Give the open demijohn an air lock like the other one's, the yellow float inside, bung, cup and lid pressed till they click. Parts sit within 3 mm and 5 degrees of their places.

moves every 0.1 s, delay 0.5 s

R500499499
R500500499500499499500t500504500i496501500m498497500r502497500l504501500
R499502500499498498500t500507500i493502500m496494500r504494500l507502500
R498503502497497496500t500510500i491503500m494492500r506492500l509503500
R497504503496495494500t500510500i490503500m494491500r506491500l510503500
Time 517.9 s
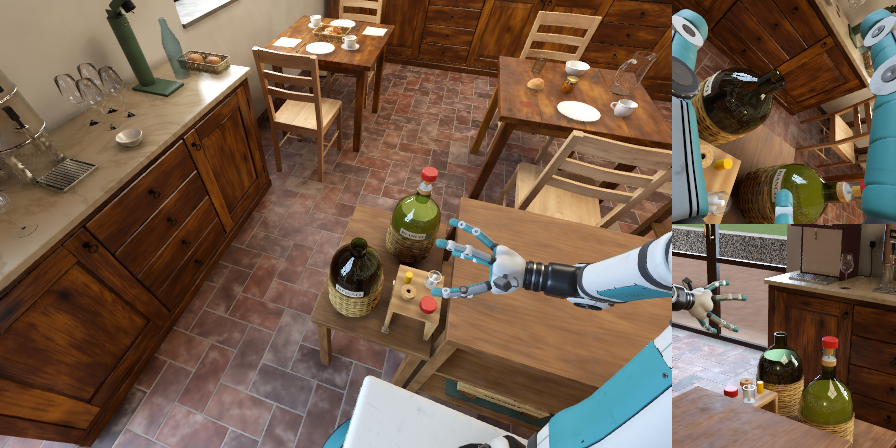C550 R564646344416534543546502589158t500410647i585472647m553573647r447573647l415472647e581540273

R497505503494493491500t500509500i490504500m494491500r506491500l510504500
R496507504493492488500t500507500i490504500m494491500r506491500l510504500
R495509505493492487500t500505500i490504500m493491500r507491500l510504500
R495510506493492487500t500505500i490503500m493491500r507491500l510503500
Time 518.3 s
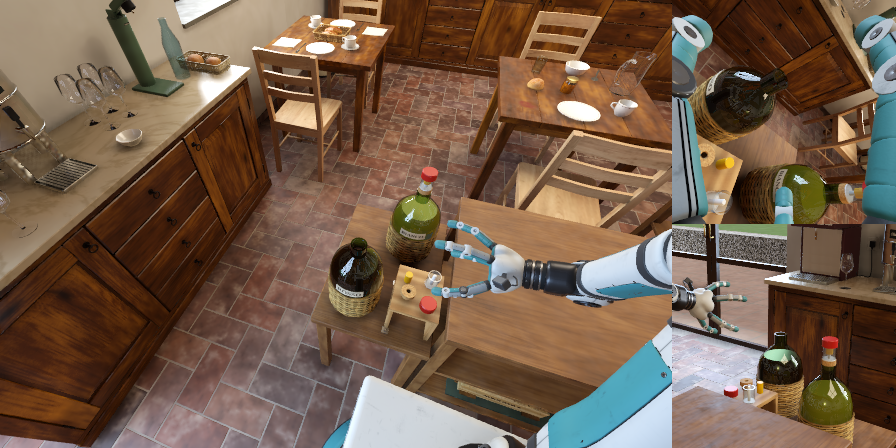C550 R564647344416536541545502589153t500415647i580474647m550568647r450568647l420474647e581540274

R494512506494492487500t500506500i489503500m493491500r507491500l511503500
R494514507494492486500t500507500i489503500m493491500r507491500l511503500
R493514507494493486500t500508500i489503500m493491500r507491500l511503500
R493515507495493486500t500509500i489504500m493491500r507491500l511504500
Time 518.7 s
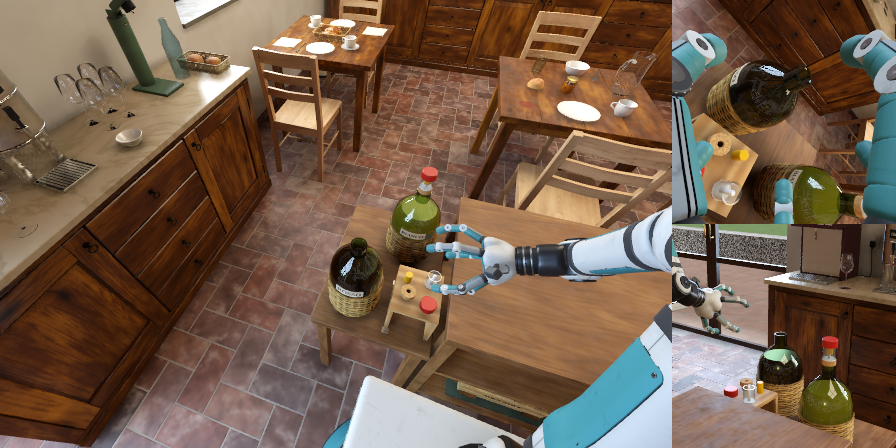C550 R562650346419552528535504594129t500426647i568478647m542558647r458558647l432478647e578539274

R494515507495494487500t500509500i489504500m493490500r507490500l511504500
R494516506496495487500t500509500i489504500m493490500r507490500l511504500
R494516506497495487500t500509500i489504500m493490500r507490500l511504500
R494516506497494487500t500510500i494502500m497495500r503495500l506502500
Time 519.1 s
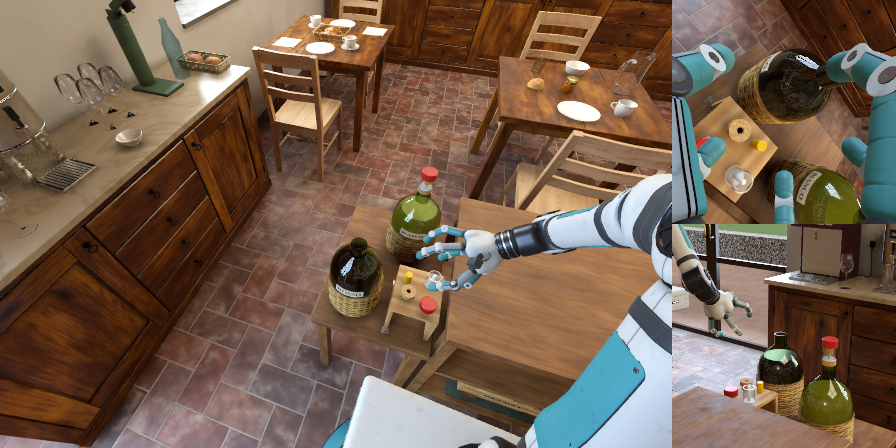C550 R559658350431572511524508597104t500435647i555482647m533546647r467546647l445482647e572540278

R494516506498495487500t500511500i494502500m497495500r503495500l506502500
R494516505499495487500t500511500i496501500l504501500
R495516504500495487500t500505499i498500499m499499499r501499499l502500499
R495517504500496488500t500512497i482506494m489485494r511485494l518506494
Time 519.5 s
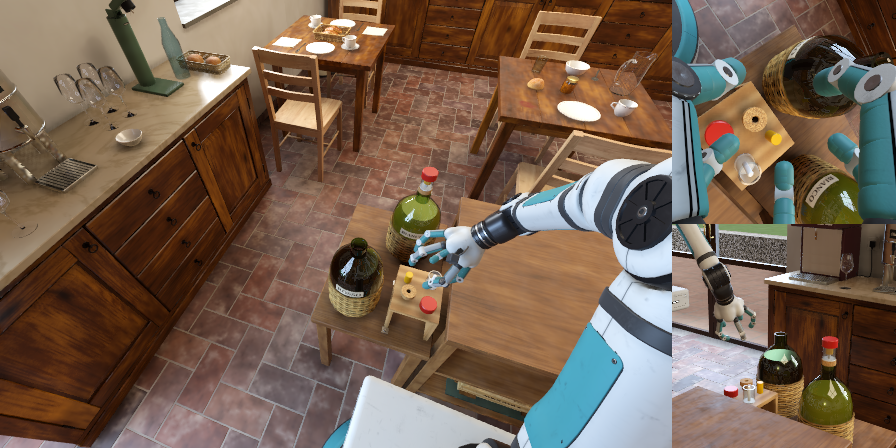C550 R557665352445583501517510598081t500444647i544486647m526537647r473537647l456486647e569541282

R496517504500496489500t500502500i499500500m499500500r501500500l501500500
R496517503501496489500t500503499i496501499m497497499r503497499l504501499
R496516502502497489500t500499501i507498502m505507502r495507502l493498502
R497514501502497490500m503504501r497504501
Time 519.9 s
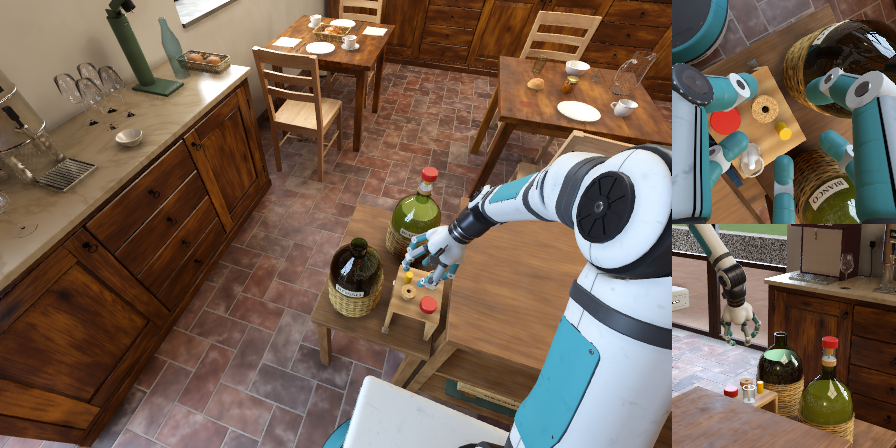C550 R555673355462593495511510599064t500457647i537488647m523531647r477531647l463488647e565543287

R498512500502496490500i504499501l496499501
R499511500503496491500
R499509499504497492500
R500508499503498494500
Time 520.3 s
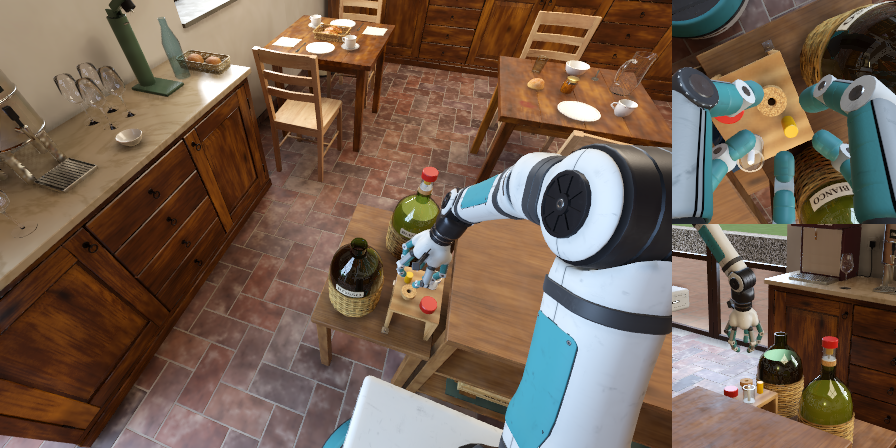C550 R553682357482598494506507600054t500462646i531490645m519527645r481527645l468490645e559546292

R500505499502499496500
R500504499502499497500
hold
hold
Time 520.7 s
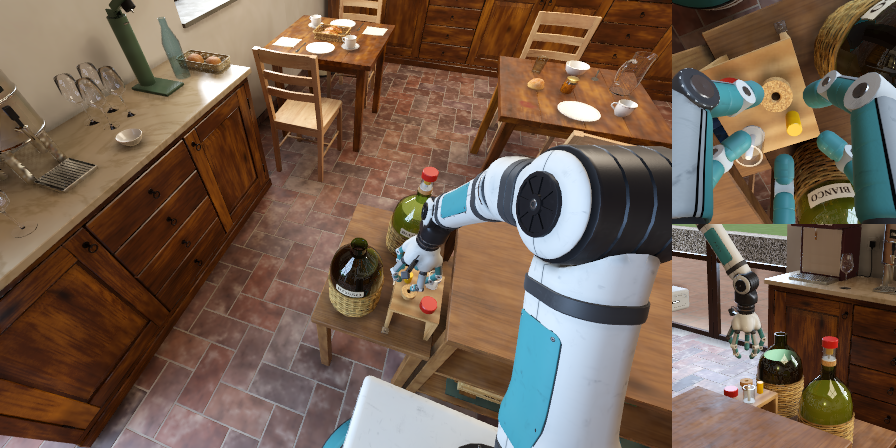C550 R553687358494600497502503600059t500462646i535489646m522530646r478530646l465489646e556547293

hold
hold
hold
R501498498
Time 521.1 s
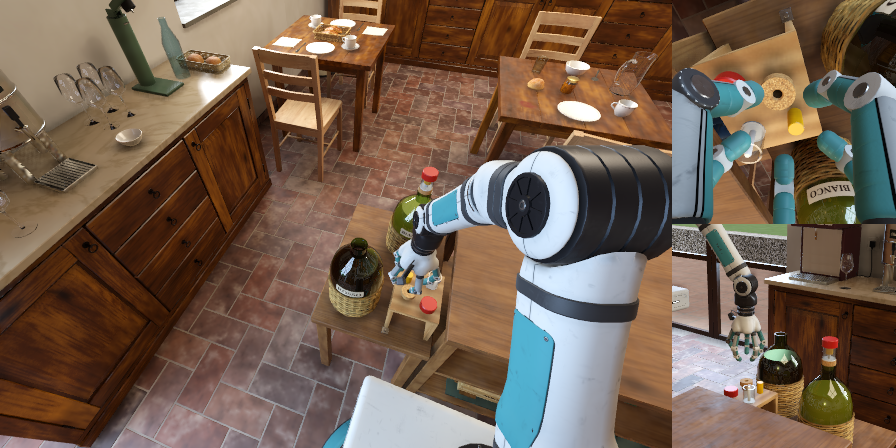C550 R553690358500600500500500600059t500462646i535489646m522530646r478530646l465489646e554547294

hold
R501499498
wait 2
R503504500
R506510502
R508518503
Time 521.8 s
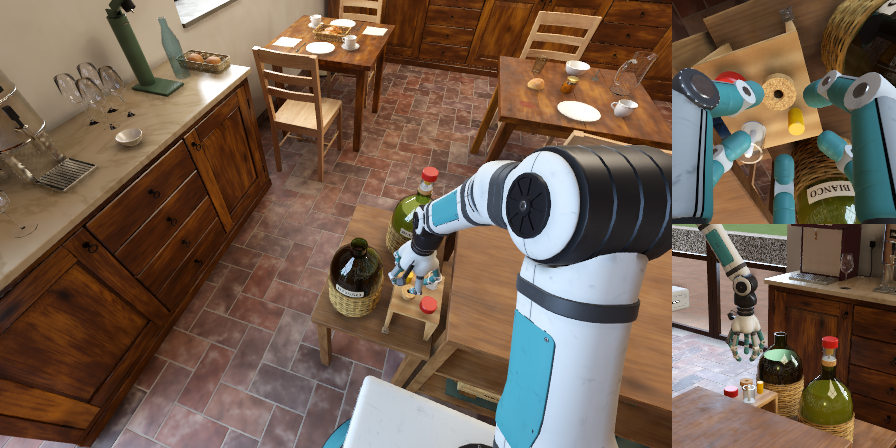C550 R553689358500600500500500600059t500462646i535489646m522530646r478530646l465489646e554547294

R507525502
R505527501
R503525500
R502519499
R501512499
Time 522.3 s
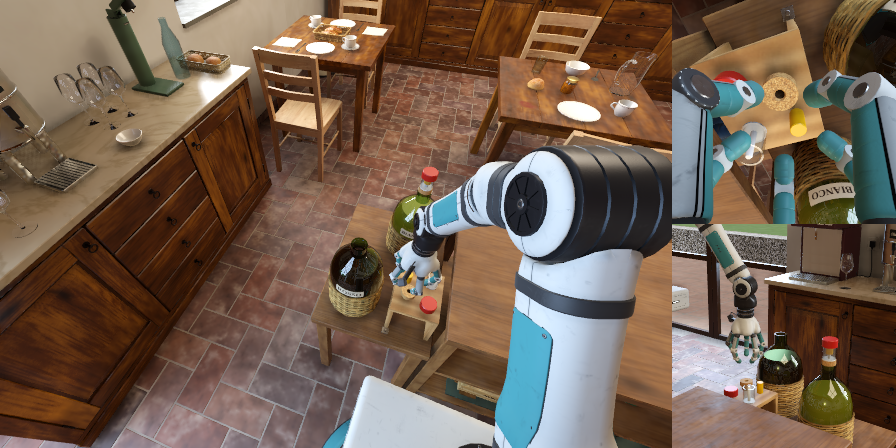C550 R554692359500600500500500600059t500462646i535489646m522530646r478530646l465489646e555548296

R501505499
hold
hold
hold
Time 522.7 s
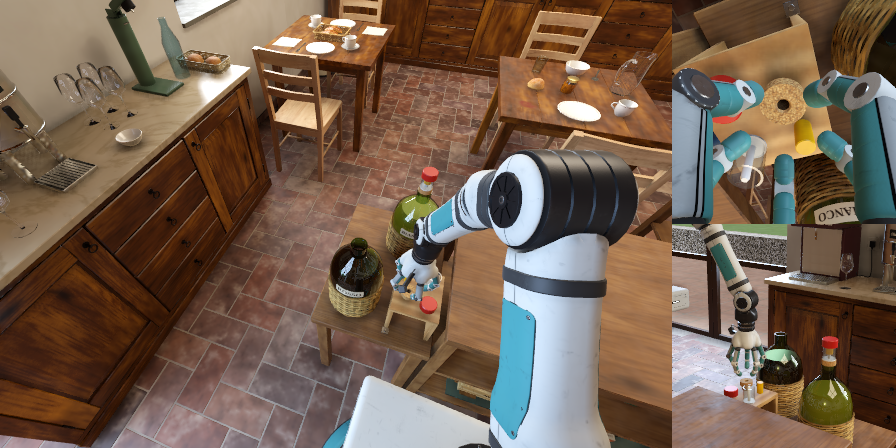C550 R556703359500600500500500600059t500462646i535489646m522530646r478530646l465489646e556555303

R500505499
R500511500t500501500i499500500m499499500r501499500l501500500
R500512500t500505500i496501500m497496500r503496500l504501500
R500510498t500508500i492502500m495493500r505493500l508502500
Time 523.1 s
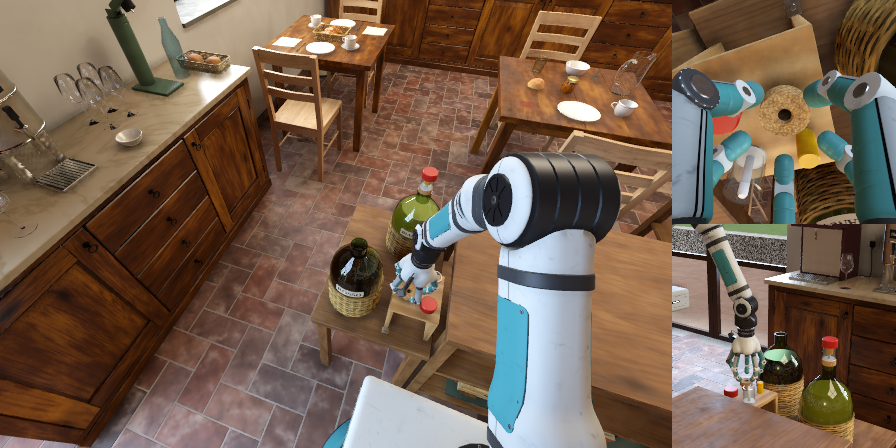C550 R556707360500600500500500600059t500462646i535489646m522530646r478530646l465489646e556558305

R501505498t500510500i490503500m494491500r506491500l510503500
R501501499t500503499i496501499m498496499r502496499l504501499
Rt500512495i483506492m489485492r511485492l517506492
Rt500522488i470510481m481474481r519474481l530510481
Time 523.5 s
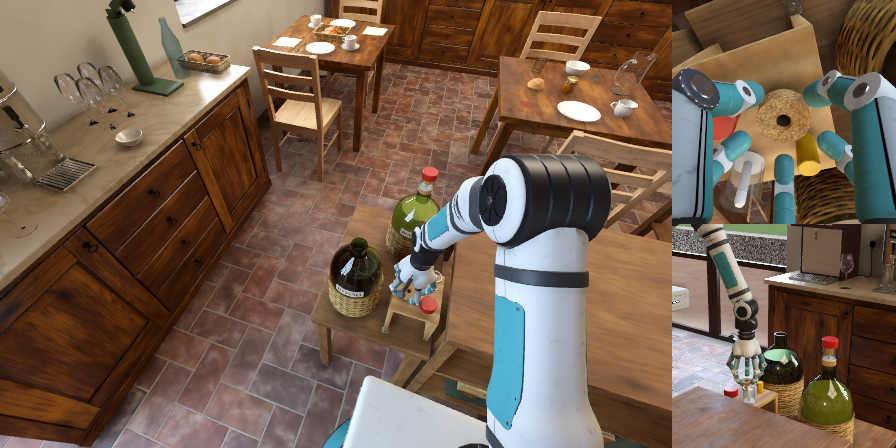C550 R556710360500600500500500600058t500463646i535489646m521530646r479530646l465489646e556559307

R500498499t500529482i462513472m476468472r524468472l538513472
R500491499t500528483i463512473m477469473r523469473l537512473
R500481499t500527484r522469474l536511474
R497468500i464512474
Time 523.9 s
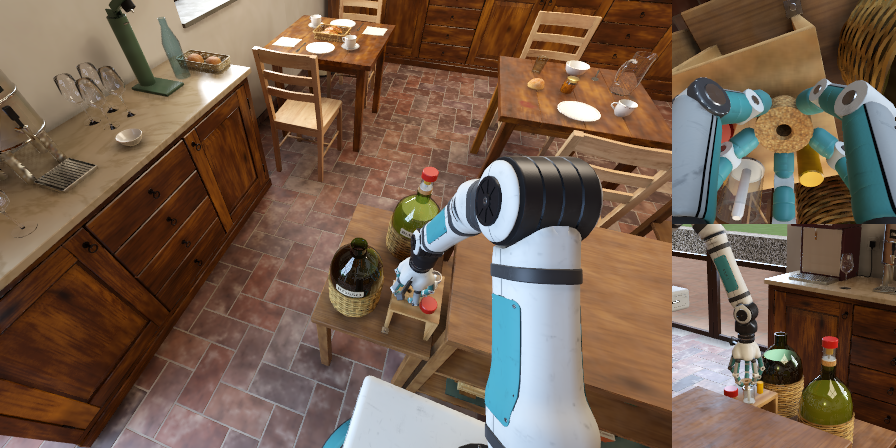C550 R556713360500600500500500600042t500470646i528491646m517523646r483523646l472491646e556561309

R492458503
R486453507
R481452509
R477454511
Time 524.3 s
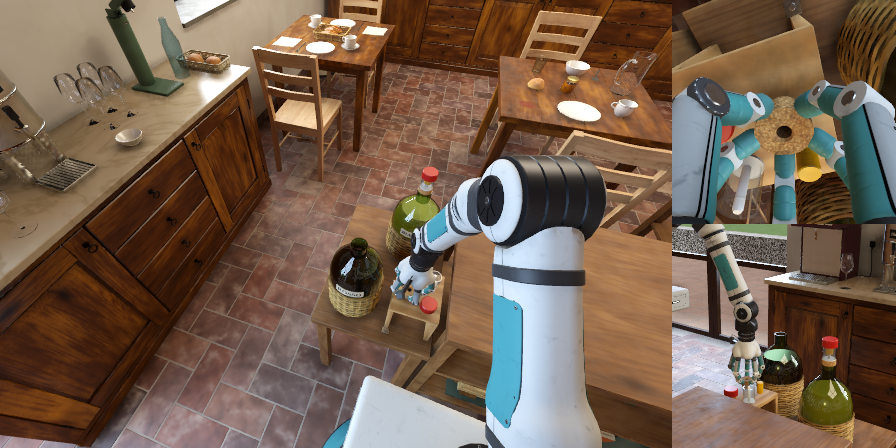C550 R556710360500600500500500600037t500473645i525491645m516521645r485522645l475492645e556560308

R475456512
R472459514
R469461516
R465465517
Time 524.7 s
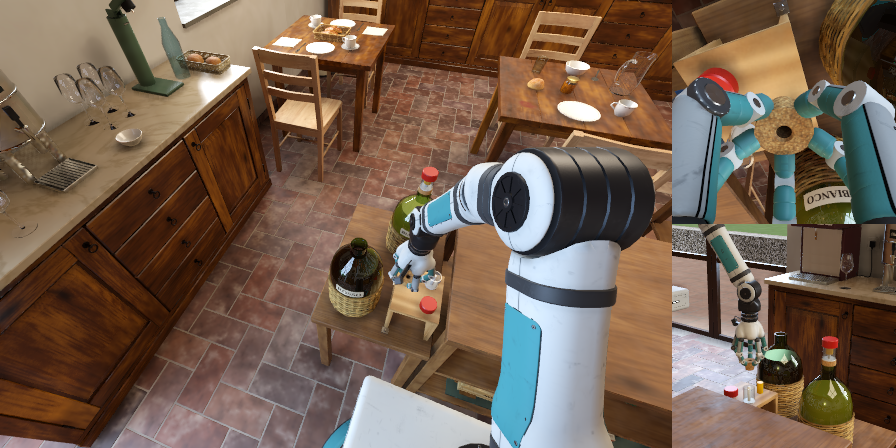C550 R551692362500600501500499600037t500473645i525491645m516521645r485522645l475492645e554551299

R463470518
R463478519
R465486518
R474496512
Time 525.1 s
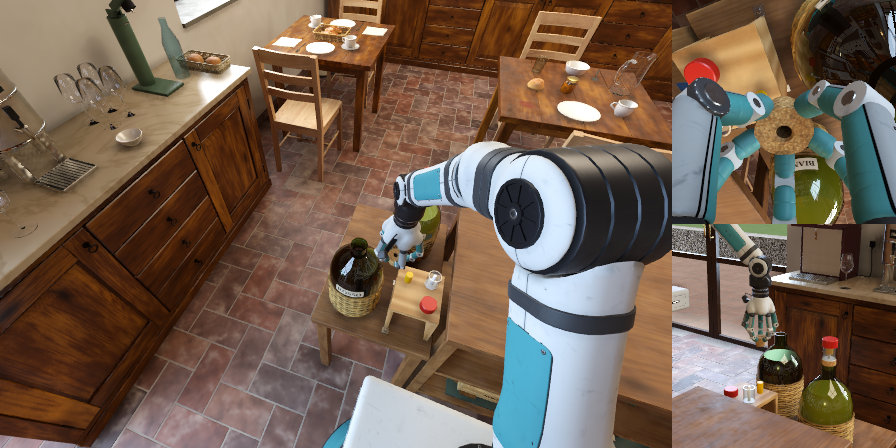C550 R539673368500600500500500600037t500473645i525491645m516521645r485522645l475492645e549545291

R485503506
R494503502
Ri464513474l536510475
R500499499
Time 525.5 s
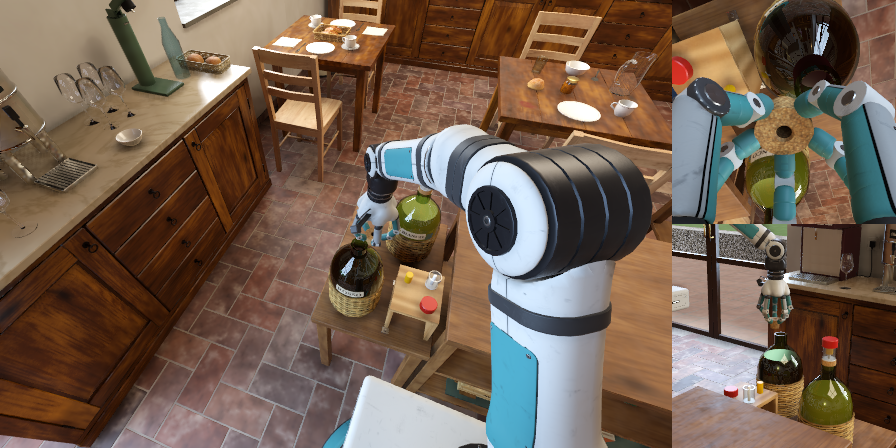C550 R523661377500600500500500600037t500473645i525491645m516521645r485522645l475492645e544546291

hold
R501501499
R501506498
R500512497
